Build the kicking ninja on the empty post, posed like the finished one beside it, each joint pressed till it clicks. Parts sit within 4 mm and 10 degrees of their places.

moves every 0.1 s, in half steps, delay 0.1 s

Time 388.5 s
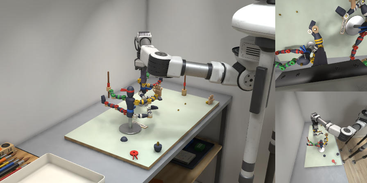C523 R507674692500600500458500409000e520619603

R500534503
R500532503
R500530503
R500518503
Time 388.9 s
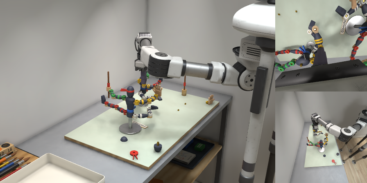C523 R507674692499600501458500409000e520619603

R500504503498500499536
R500480503
R502458501
R502454501
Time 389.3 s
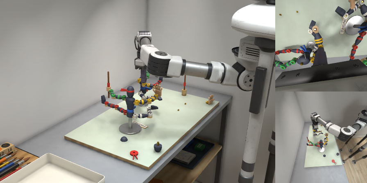C523 R507669693500600500458500409000e521617603

R501466498
R500484500
hold
hold
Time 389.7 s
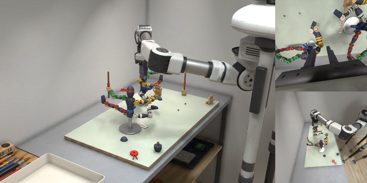C523 R507665693500600500458500409036e521615603

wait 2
R512504504
R527506510500502500500
R553510519500506500500
R575516526500508500500
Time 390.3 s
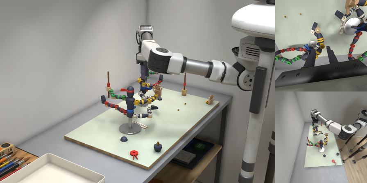C523 R511666694500600500457500410036e521615605

R595526530500508500500
R605532533500510500500
R609536534500512500500e499518542
R609538534500510500500e500520550
